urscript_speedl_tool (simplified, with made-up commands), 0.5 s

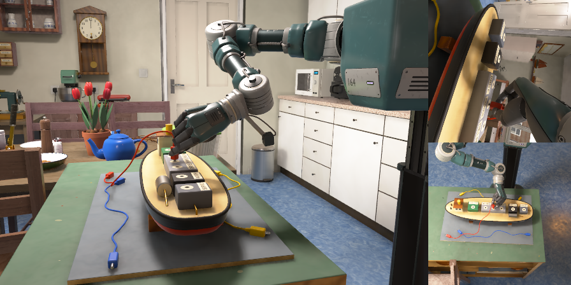R -85 171 787, -73 59 36, -45 -1 -89, 2, tips 16 34 124, 16 58 126, 6 45 62, -10 43 56, -22 42 51. Camera 1136, 0 19 98, 100 0 0

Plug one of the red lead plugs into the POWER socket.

speedl(in_tool([0.019, -0.005, 0.014, -0.02, 0.00, 0.00]), a=5)
rq_move(255)
set_thumb([0.000, 0.006, -0.004])
set_index([0.000, -0.004, -0.004])
set_middle([0.000, 0.000, 0.000])
set_ring([0.000, 0.000, 0.000])
set_little([0.000, 0.000, 0.000])
